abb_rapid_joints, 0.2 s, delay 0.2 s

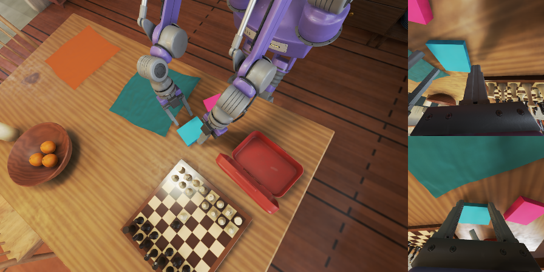R joints -10 36 122 14 76 -69, 533 -17 34, 7 27 -96, -97 24 0, 56. L joints -1 31 133 19 55 -18, 563 102 36, 44 -28 -85, 24 95 -19, 0. Torso joints 273. Camera 672 336 711, -18 -32 -93, -64 75 -14
T_ROB_R: MoveAbsJ [-9.6,36.0,121.5,13.8,75.5,-69.2], vmax, fine, tool0;
T_ROB_R: g_MoveTo 56.0;
T_ROB_L: MoveAbsJ [-0.8,30.7,132.7,19.4,55.3,-17.6], vmax, fine, tool0;
T_ROB_L: g_MoveTo 0.0;
Set_torso [272.9];

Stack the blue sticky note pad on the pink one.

T_ROB_R: MoveAbsJ [-9.6,36.8,122.1,13.9,75.6,-69.5], vmax, fine, tool0;
T_ROB_L: MoveAbsJ [-1.0,31.7,133.7,19.3,55.2,-17.4], vmax, fine, tool0;
T_ROB_L: g_MoveTo 0.2;
